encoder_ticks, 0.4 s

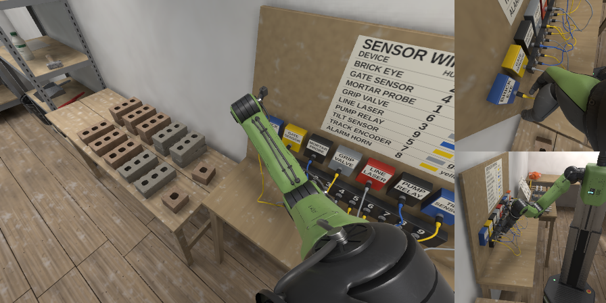R joints 27 33 94 -114 164, 533 -481 1118, 66 -37 -66, -75 -36 -55, 26, tips 15 19 124, 15 76 125, 6 44 74, -10 40 66. Torso joints 868. Base. Head -34 46. Camera 116 -47 1625, 58 -39 -72, -56 -83 0
2359,2421,3123,756,3911,26,15,19,124,15,76,125,6,44,74,-10,40,66,868,0,0,2048,1658,2570

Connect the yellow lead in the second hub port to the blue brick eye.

2339,2352,3247,794,3910,26,14,19,124,15,75,125,6,43,74,-10,40,65,868,0,0,2048,1658,2570
